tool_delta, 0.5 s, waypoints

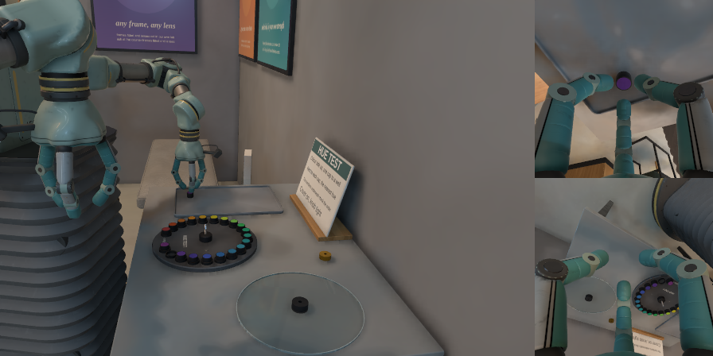R -266 237 544, 0 100 0, -21 0 98, 39, tips 0 -28 147, 24 14 147, -24 14 147. L -222 448 1183, 0 100 0, 32 0 -95, 28, tips 0 22 146, 19 -11 146, -19 -11 146. Base. Camera 491, 1 33 94, 100 -5 0

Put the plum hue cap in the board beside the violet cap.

R500500500500500500501i500500500m500500500 L499500520500500500491t500495500i496502500m503502500 B500500500
